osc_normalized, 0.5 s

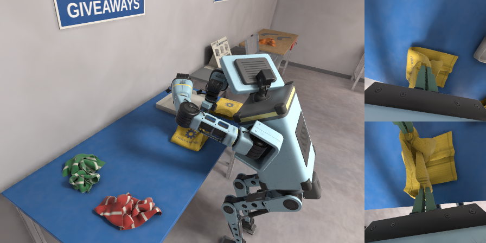R 403 87 971, 12 15 -98, 1 -99 -15, 4. L 550 96 958, -9 13 -99, 0 -99 -13, 3. Base. Camera 3 1149 1694, 37 -74 -56, -86 -50 8

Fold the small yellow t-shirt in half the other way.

[-0.009, -0.200, -0.175, 0.314, -0.010, -0.001, 0.89, -0.002, -0.170, -0.159, 0.254, -0.031, 0.002, 0.90, 0.000, 0.000, 0.000]
